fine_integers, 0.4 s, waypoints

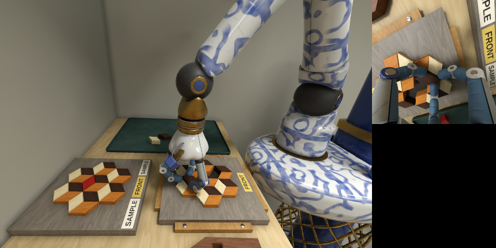R 437 135 29, 2 1 -100, 59 -81 0, 26, tips 0 -24 133, 15 8 130, -19 11 133. Base. Camera 462 467 338, -5 -91 -41, -100 3 5
43680,13535,2928,-29848,-9670,-327,2613,0,-2401,13296,1468,833,13014,-1911,1149,13292,0,0,0

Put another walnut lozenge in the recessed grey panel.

43683,13535,2929,-29848,-9663,-329,2475,0,-2401,13245,1485,846,13026,-1917,1096,13244,-7,-13,-2
